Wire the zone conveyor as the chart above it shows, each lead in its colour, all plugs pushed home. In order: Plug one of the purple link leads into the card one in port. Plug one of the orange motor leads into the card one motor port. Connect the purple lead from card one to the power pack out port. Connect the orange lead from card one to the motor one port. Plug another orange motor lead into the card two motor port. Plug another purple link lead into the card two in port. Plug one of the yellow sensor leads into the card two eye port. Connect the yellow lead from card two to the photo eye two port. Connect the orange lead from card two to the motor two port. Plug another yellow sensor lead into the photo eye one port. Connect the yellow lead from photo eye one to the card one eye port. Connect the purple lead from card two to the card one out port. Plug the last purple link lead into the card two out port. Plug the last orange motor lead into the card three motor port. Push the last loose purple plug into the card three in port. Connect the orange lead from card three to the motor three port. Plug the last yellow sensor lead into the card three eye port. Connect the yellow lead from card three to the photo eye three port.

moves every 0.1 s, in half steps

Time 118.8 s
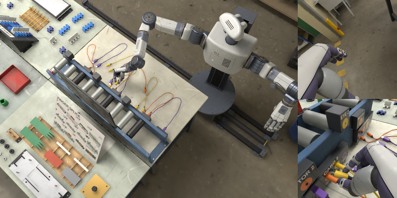C567 R425940468471580448413500549003t517534624i516558626m507545563r490542556l478542551e483900561 L646867372500600500552500585096t515512623i521394624m504394625r487393622l472396602e708882411

R440452562502526501500t500511497i501488496r500502499
R439450560500526500500t500510497i502490497
R440456547500524500500r500501500
R442466530502520501500
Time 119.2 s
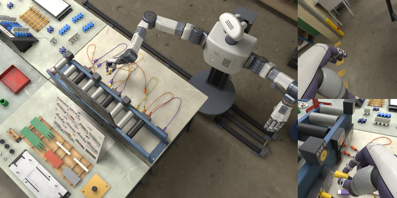C567 R412930481462581455424501564003t517533624i516558626m507545563r490543556l478542551e483900562 L646867372500600500552500585096t515512623i521394624m504394625r487393622l472396602e708882411

R457480506t500512496i501487495
R475492488502504501500t500510497i501489496
R488498488
Ri502490497
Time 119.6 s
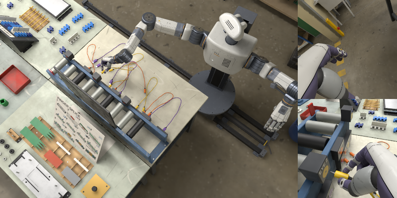C567 R405927481460581457427500568003t517533624i516558626m507545563r490543556l478542551e482898557 L646867372500600500552500585096t515512623i521394624m504394625r487393622l472396602e708882411

hold
hold
hold
R498502499500498500500
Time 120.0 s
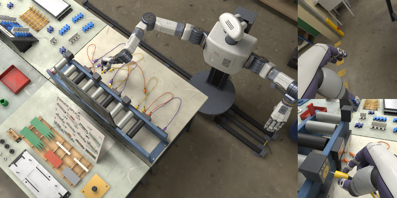C567 R405927481460581457427500568003t517533624i516558626m507545563r490543556l478542551e482898557 L646867372500600500552500585096t515512623i521394624m504394625r487393622l472396602e708882411

R496502498500494500500
R496502498500492500500
R496502498500492500500
R495500496
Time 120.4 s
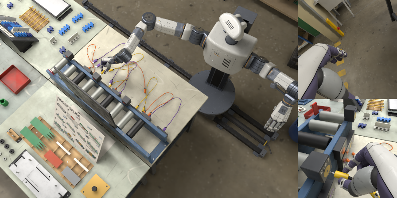C567 R404927480462581456424499565003t517533624i516558626m507545563r490543556l478542551e482898558 L646867372500600500552500585096t515512623i521394624m504394625r487393622l472396602e708882411

R493500492
R493500490
R493500492500502500500
hold
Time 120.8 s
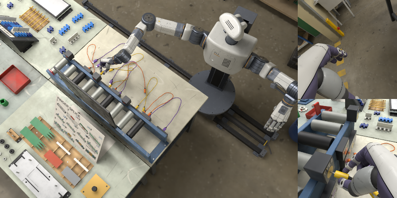C567 R403928479462581456424500565003t517533624i516558626m507545563r490543556l478542551e481897556 L646867372500600500552500585096t515512623i521394624m504394625r487393622l472396602e708882411

R499498497
Rt501512496i502487495
R499500497t500510497i501489496
Rt501511497i502488496
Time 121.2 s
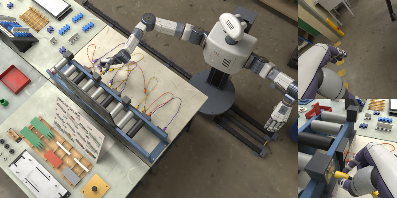C567 R403927479462581456424500565003t516533624i516558626m507545563r490543556l478542551e481897556 L646867372500600500552500585096t515512623i521394624m504394625r487393622l472396602e708882411

Rt501513496i502487495
Rt502515495i503484494
Rt502517494i503482493
Rt503526489i505474487
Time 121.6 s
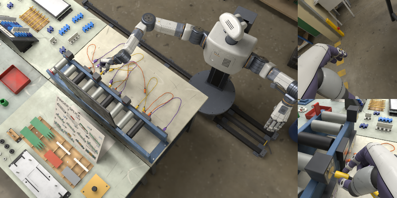C567 R403927479462581456424500565002t517534624i517557626m507545563r490543556l478542551e481897556 L646867372500600500552500585096t515512623i521394624m504394625r487393622l472396602e708882411

Rt504536482i507464479
R499500497t504536481i507464478
R497500496500502500500t504533484i507467481
R498500495500504500500t505536482i508464479
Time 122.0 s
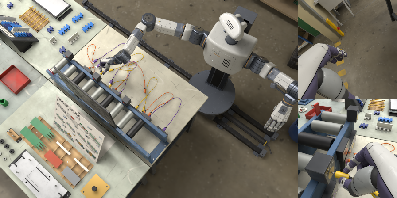C567 R402927478462581456424500565001t516535624i516557625m507545563r490543556l478542551e481897555 L646867372500600500552500585096t515512623i521394624m504394625r487393622l472396602e708882411

R499500493500504500500i508464478
R499502493500504500500
R496502494500504500500
R496502494500504500500
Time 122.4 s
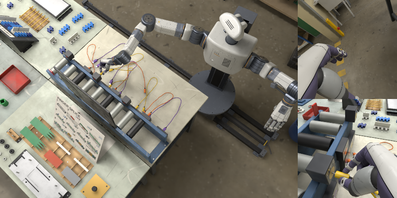C567 R402927478460581457426500568001t516535624i516557625m507545563r490543556l478542551e481897554 L646867372500600500552500585096t515512623i521394624m504394625r487393622l472396602e708882411

R497502492
R495502491500502500500
R495502491500504500500
R497502492500504500500
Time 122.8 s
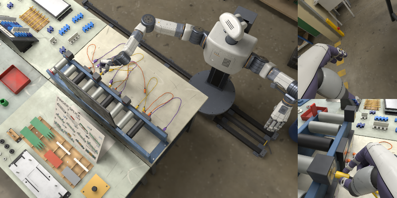C567 R402927477459581458428500570001t516535624i516557625m507545563r490543556l478542551e480896552 L647867372500600500552500585096t515512623i521394624m504394625r487393622l472396602e708882411

R496502489500504500500
R494504489500504500500e499486484
R493504486500506500500e501486485
R493502486e497496483
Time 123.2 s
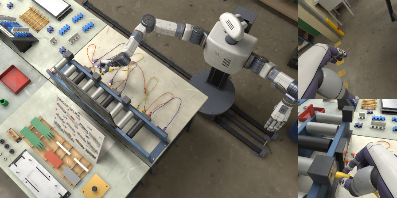C567 R402927477457581460431500572000t514535624i516557625m507545563r490543556l478542551e480894550 L647867372500600500552500585096t515512623i521394624m504394625r487393622l472396602e708882411

R493506486500504500500e497498483
R494506484500504500500
R494504484
R492504483500502500500
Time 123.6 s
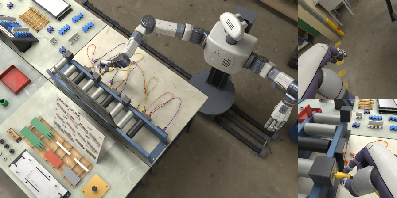C567 R401927476456581461433500575000t513536624i516557625m507545563r490543556l478542551e480894548 L647867372500600500552500585096t515512623i521394624m504394625r487393622l472396602e708882411

R492506483t510535482
hold
R492506483
hold
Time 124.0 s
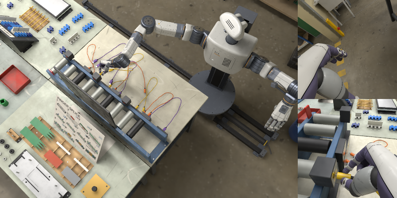C567 R401927476456581462434499575000t512536623i516557625m507545563r490543556l478542551e480894547 L647866372500600500552500585096t515512623i521394624m504394625r487393622l472396602e708882411

Rt512535482
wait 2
R492508483
Rt513535482i508464479
R494508484
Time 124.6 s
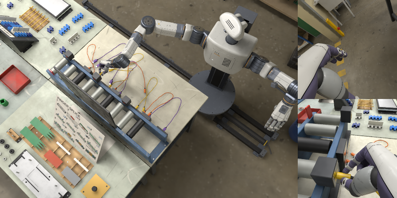C567 R401927476456581462434499575000t512536623i516557625m507545563r490543556l478542551e480894546 L647867372500600500552500585096t515512623i521394624m504394625r487393622l472396602e708882411

hold
R495506487
hold
Rt513535481i508465479
hold
Rt511527488i506472486
R498504495t504509497i502490496
